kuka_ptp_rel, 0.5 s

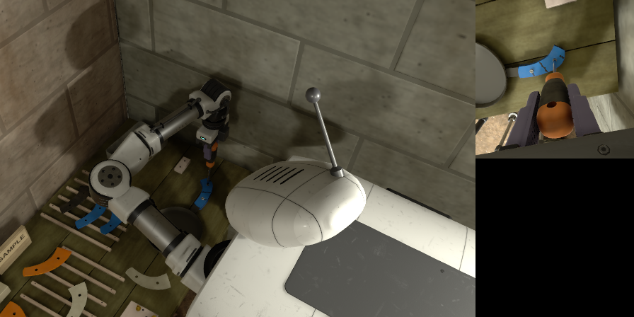R joints 0 105 81 104 -107 -95 72, 524 -385 183, 1 1 -100, 5 -100 -1, 30. Torso joints 584. Base. Camera 84 434 1237, 26 -60 -76, -87 -49 9

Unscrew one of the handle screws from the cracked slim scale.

PTP_REL {A1 -0.39, A2 1.02, A3 2.55, A4 0.98, A5 -0.01, A6 2.95, A7 -14.23}
GRIP(21.2)
